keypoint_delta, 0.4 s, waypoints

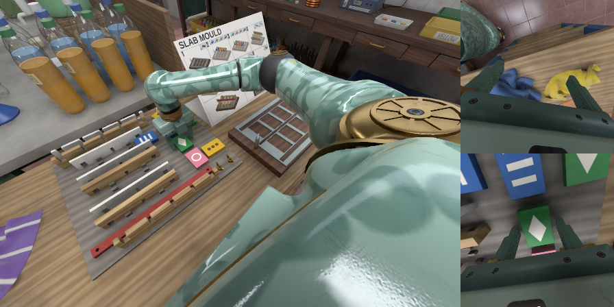R -171 463 389, 1 100 0, 74 -1 67, 63. L -474 299 -424, -1 100 1, -98 -1 -22, 110. Base. Head -48 54. Camera 1311, 0 81 59, 100 0 0

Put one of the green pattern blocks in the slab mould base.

R500500499519499518479499482 L500500500 B500500500
